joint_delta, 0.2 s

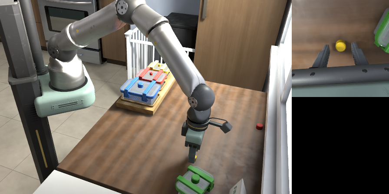R joints 47 53 -20 78 20 52 -30, 362 -533 28, 0 0 -100, -67 -74 0, 48. Torso joints 495. Base. Camera -36 -1087 686, 31 78 -55, 93 -37 1

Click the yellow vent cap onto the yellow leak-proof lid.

R502509503503503487498500 B500500500
